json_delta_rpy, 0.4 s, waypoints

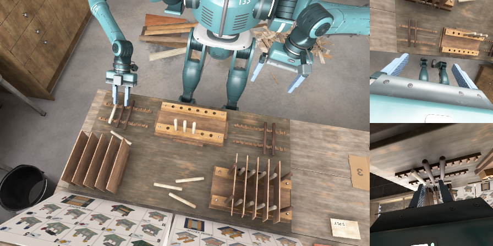R 479 -335 71, 70 4 -72, -5 100 0, 36. L 412 195 287, 17 -13 -98, -4 -99 13, 110. Base. Camera 893 35 874, -43 -11 -90, -24 97 0

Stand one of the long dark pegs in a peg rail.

{"right": {"position": {"x": 14.4, "y": 2.7, "z": -20.3}, "rotation": {"roll": 0.1, "pitch": 0.1, "yaw": -0.2}, "grip": 0.18}, "left": {"position": {"x": 0.7, "y": -0.1, "z": -0.2}}}
